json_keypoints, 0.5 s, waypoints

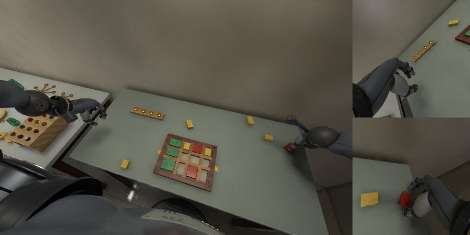R 552 -437 45, 0 0 -100, 74 -67 0, 60, tips 15 9 124, 24 84 125, 6 84 125, -10 40 66, -21 39 59. L 358 437 164, 0 0 -100, -99 17 0, 25, tips 15 -27 125, 24 -67 125, 6 -67 125, -10 -40 66, -21 -39 60. Base. Camera 121 21 633, 58 17 -80, 28 -96 0
{"right": {"points": [552.4, -437.6, 164.8, 522.0, -410.6, 45.0, 581.8, -464.3, 44.7], "thumb": [14.9, 9.1, 124.2], "index": [23.7, 84.5, 125.4], "middle": [6.3, 84.5, 125.5], "ring": [-9.9, 40.3, 65.8], "little": [-21.1, 38.6, 59.4]}, "left": {"points": [357.3, 437.7, 283.9, 335.4, 441.2, 163.9, 379.7, 433.5, 164.0], "thumb": [14.8, -27.0, 124.5], "index": [24.0, -67.2, 125.3], "middle": [6.2, -66.6, 125.3], "ring": [-9.6, -40.2, 65.7], "little": [-21.3, -39.0, 59.5]}, "base": [0.0, 0.0, 0.000]}

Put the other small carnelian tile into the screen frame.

{"right": {"points": [553.2, -437.6, 144.6, 529.7, -416.6, 24.7, 575.9, -458.2, 24.5], "thumb": [14.9, 17.3, 124.2], "index": [23.7, 74.4, 125.4], "middle": [6.3, 74.4, 125.5], "ring": [-9.9, 41.0, 65.3], "little": [-20.8, 38.8, 59.0]}, "left": {"points": [358.1, 437.2, 284.1, 336.1, 440.8, 164.1, 380.3, 433.1, 164.2], "thumb": [15.0, -27.0, 124.5], "index": [24.1, -68.0, 125.3], "middle": [6.1, -67.0, 125.2], "ring": [-9.6, -40.2, 65.8], "little": [-20.7, -37.8, 59.3]}}
